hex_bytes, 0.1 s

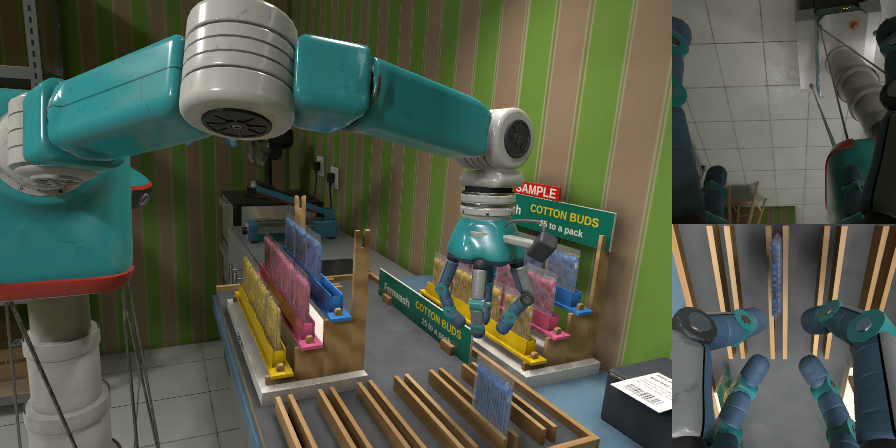R 181 222 512, 3 100 -7, -91 5 41, 34, tips 0 -24 123, 23 0 123, 0 24 123, -24 0 123. L -318 51 1184, 0 100 -1, 90 0 -44, 126, tips 0 73 123, 73 0 123, 0 -73 123, -73 0 123. Base. Camera 372, 1 21 98, 100 -3 0

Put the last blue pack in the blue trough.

8377A9866800800800BAA800800800800800800800800800800800800800800800800800800000800800800800800800800800800800800800800800800
